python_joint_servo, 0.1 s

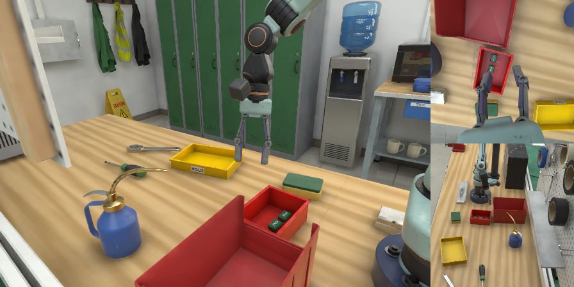R joints -7 15 -8 122 -19 44 -104, 302 59 192, -4 20 -98, 90 44 6, 36. Camera 70 444 402, 59 -71 -38, -78 -62 -5
arm.servo_j([-0.121, 0.263, -0.132, 2.121, -0.331, 0.769, -1.807])
arm.gripper.move(0.036)

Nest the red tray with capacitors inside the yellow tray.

arm.servo_j([0.008, 0.263, -0.205, 2.300, -0.412, 0.628, -1.789])
